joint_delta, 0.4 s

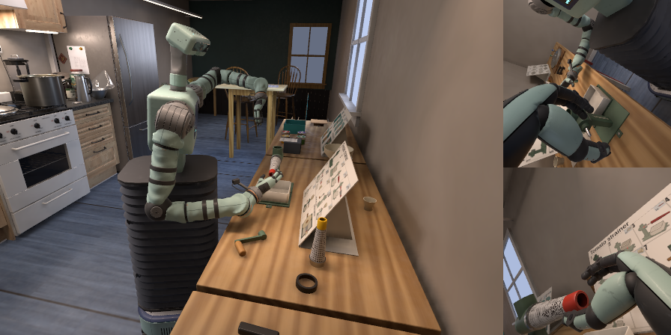R joints -12 11 -2 113 136 -42 -24, 393 -154 148, 31 95 6, 86 -31 42, 49, tips 13 8 104, 20 70 105, 5 70 105. L joints 93 92 -84 114 -61 73 71, 404 239 271, 22 -9 -97, 39 92 0, 45, tips 13 -10 104, 20 -68 106, 6 -68 105. Torso joints 266. Base. Camera 186 -1186 598, 11 92 -37, 99 -12 2

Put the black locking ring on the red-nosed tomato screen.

R489512523498529475507501t500500500i500500500m500500500 L500500500500500500500501t500501500i500500500 B500500500
